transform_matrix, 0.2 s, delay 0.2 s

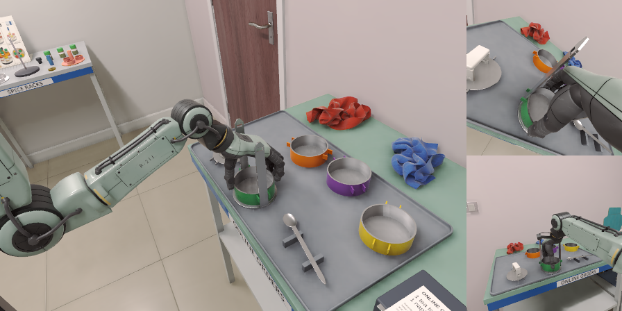R 533 -69 55, 0 0 -100, 94 -35 0, 99, tips 21 -2 149, 27 114 150, 5 118 150, -16 114 145. Base. Camera 129 -539 604, 48 63 -61, 73 -67 -12
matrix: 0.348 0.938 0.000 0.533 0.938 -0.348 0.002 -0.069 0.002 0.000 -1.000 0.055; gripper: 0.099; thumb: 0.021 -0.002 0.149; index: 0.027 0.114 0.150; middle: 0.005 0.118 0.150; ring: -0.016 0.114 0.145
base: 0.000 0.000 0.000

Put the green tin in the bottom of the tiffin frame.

matrix: 0.349 0.937 -0.002 0.533 0.937 -0.349 0.001 -0.069 0.000 -0.003 -1.000 0.055; gripper: 0.082; thumb: 0.020 0.005 0.150; index: 0.027 0.110 0.151; middle: 0.005 0.116 0.150; ring: -0.016 0.113 0.145
